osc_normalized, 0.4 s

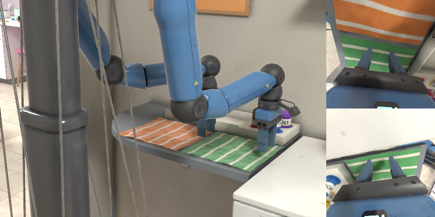R 432 -339 46, 0 0 -100, -100 2 0, 48. L 435 -121 47, 0 1 -100, 100 -2 0, 48. Base. Camera -837 -843 569, 78 55 -29, 58 -81 1

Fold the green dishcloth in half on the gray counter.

[0.000, 0.025, -0.183, 0.000, 0.000, 0.000, -0.02, 0.005, 0.006, -0.184, 0.000, 0.000, 0.000, -0.03, 0.001, 0.002, 0.001]
